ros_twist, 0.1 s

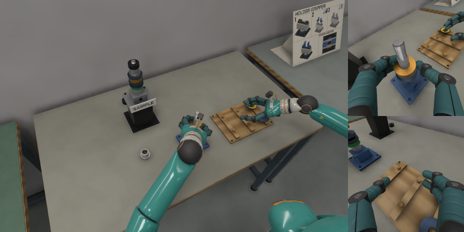R 571 -260 86, 64 54 -55, 65 -76 0, 67, tips 0 -43 145, 12 41 146, -12 42 147. L 572 -1 144, 65 -55 -52, -71 -69 -16, 36, tips 0 28 145, 12 -20 145, -12 -31 147. Base. Camera 168 324 824, 54 -30 -78, -46 -89 3

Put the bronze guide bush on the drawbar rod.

right_twist: {linear: {x: 0.000, y: 0.000, z: 0.000}, angular: {x: 0.00, y: 0.00, z: 0.00}}
right_gripper: {position: 0.068}
right_thumb: {thumb_x: 0.000, thumb_y: 0.000, thumb_z: 0.000}
right_index: {index_x: 0.000, index_y: 0.000, index_z: 0.000}
right_middle: {middle_x: 0.000, middle_y: 0.000, middle_z: 0.000}
left_twist: {linear: {x: 0.004, y: 0.002, z: -0.027}, angular: {x: 0.00, y: 0.00, z: 0.00}}
left_gripper: {position: 0.021}
left_thumb: {thumb_x: 0.000, thumb_y: 0.038, thumb_z: 0.012}
left_index: {index_x: 0.000, index_y: 0.000, index_z: 0.000}
left_middle: {middle_x: 0.000, middle_y: -0.053, middle_z: 0.015}
cmd_vel: {linear: {x: 0.000, y: 0.000}, angular: {z: 0.00}}
